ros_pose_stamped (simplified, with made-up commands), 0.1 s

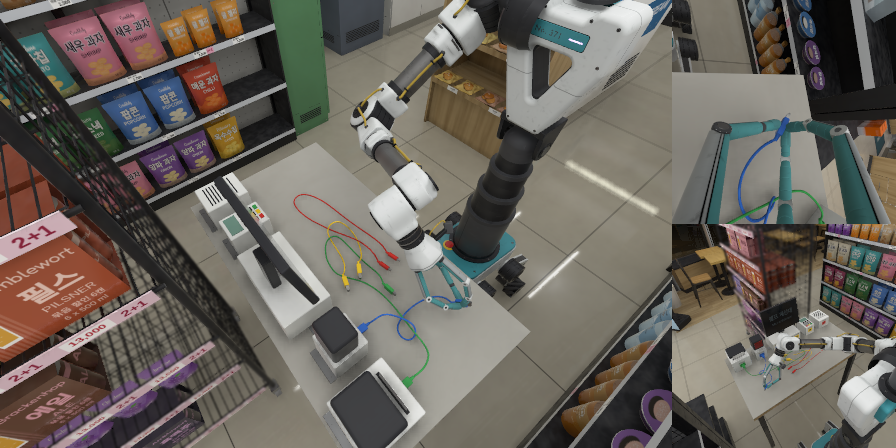R 451 218 56, -24 65 -72, 63 67 40, 4, tips 0 -11 197, 4 6 197, -5 6 196. Base. Camera 831 341 801, -30 -52 -80, -82 56 -6
pose: {position: {x: 0.4510, y: 0.2177, z: 0.0559}, orientation: {x: -0.276, y: -0.885, z: -0.295, w: 0.230}}
gripper: {position: 0.0038}
thumb: {thumb_x: 0.0000, thumb_y: -0.0109, thumb_z: 0.1973}
index: {index_x: 0.0040, index_y: 0.0055, index_z: 0.1966}
middle: {middle_x: -0.0045, middle_y: 0.0055, middle_z: 0.1964}
base: {forward: 0.0000, left: 0.0000, turn_left: 0.000}

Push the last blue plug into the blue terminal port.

pose: {position: {x: 0.4665, y: 0.1965, z: 0.0610}, orientation: {x: -0.425, y: -0.814, z: -0.313, w: 0.242}}
gripper: {position: 0.0085}
thumb: {thumb_x: 0.0000, thumb_y: 0.0052, thumb_z: 0.1913}
index: {index_x: -0.0112, index_y: -0.0074, index_z: 0.1884}
middle: {middle_x: 0.0106, middle_y: -0.0075, middle_z: 0.1884}
base: {forward: -0.0001, left: 0.0001, turn_left: 0.000}
